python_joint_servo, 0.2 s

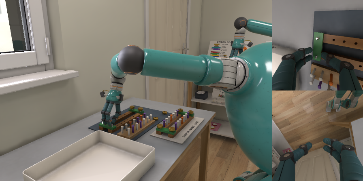R joints 131 113 -73 127 120 -104 -43, 347 -348 245, 0 0 -100, 0 100 0, 30, tips 0 -24 145, 12 23 147, -12 23 147. L joints 108 95 -91 102 -93 87 -37, 467 481 50, -11 31 -94, 34 -88 -33, 22, tips 0 18 144, 12 -22 147, -12 -21 147. Torso joints 358. Base. Camera -333 922 445, 78 -57 -27, -60 -80 -2
right.servo_j([2.284, 1.966, -1.271, 2.216, 2.087, -1.810, -0.746])
right.gripper.move(0.030)
right.move_thumb(0.000, -0.024, 0.145)
right.move_index(0.012, 0.023, 0.147)
right.move_middle(-0.012, 0.023, 0.147)
left.servo_j([1.891, 1.666, -1.594, 1.784, -1.631, 1.519, -0.654])
left.gripper.move(0.022)
left.move_thumb(0.000, 0.018, 0.144)
left.move_index(0.012, -0.022, 0.147)
left.move_middle(-0.012, -0.021, 0.147)
torso.move(0.358)
base.move(0.000, 0.000, 0.000)

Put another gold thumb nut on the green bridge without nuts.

right.move_index(0.012, 0.023, 0.146)
right.move_middle(-0.012, 0.023, 0.146)
left.servo_j([1.882, 1.782, -1.541, 1.761, -1.456, 1.408, -0.792])
left.gripper.move(0.027)
left.move_thumb(0.000, 0.022, 0.145)
left.move_index(0.012, -0.023, 0.147)
left.move_middle(-0.012, -0.022, 0.147)
